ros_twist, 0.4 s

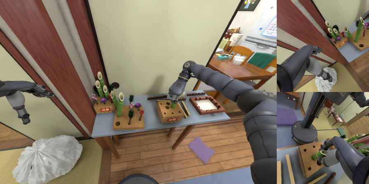R 546 -258 154, 0 0 -100, -72 69 0, 20, tips 15 27 124, 24 61 126, 6 62 125, -10 43 56, -22 41 51. L 377 359 331, 0 0 -100, -100 0 0, 96, tips 15 12 123, 21 -106 124, 4 -106 125, -13 -107 122, -28 -104 102. Camera 143 11 601, 74 -4 -67, -5 -100 1

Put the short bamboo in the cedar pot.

right_twist: {linear: {x: 0.001, y: 0.000, z: -0.001}, angular: {x: 0.00, y: 0.00, z: 0.00}}
right_gripper: {position: 0.026}
right_thumb: {thumb_x: -0.007, thumb_y: -0.060, thumb_z: 0.015}
right_index: {index_x: 0.005, index_y: 0.038, index_z: 0.010}
right_middle: {middle_x: 0.001, middle_y: 0.030, middle_z: 0.008}
right_ring: {ring_x: 0.000, ring_y: 0.000, ring_z: 0.000}
right_little: {little_x: 0.000, little_y: 0.000, little_z: 0.000}
left_twist: {linear: {x: 0.000, y: 0.000, z: 0.000}, angular: {x: 0.00, y: 0.00, z: 0.00}}
left_gripper: {position: 0.096}
left_thumb: {thumb_x: 0.000, thumb_y: 0.000, thumb_z: 0.000}
left_index: {index_x: 0.000, index_y: 0.000, index_z: 0.000}
left_middle: {middle_x: 0.000, middle_y: 0.000, middle_z: 0.000}
left_ring: {ring_x: 0.000, ring_y: 0.000, ring_z: 0.000}
left_little: {little_x: 0.000, little_y: 0.000, little_z: 0.000}
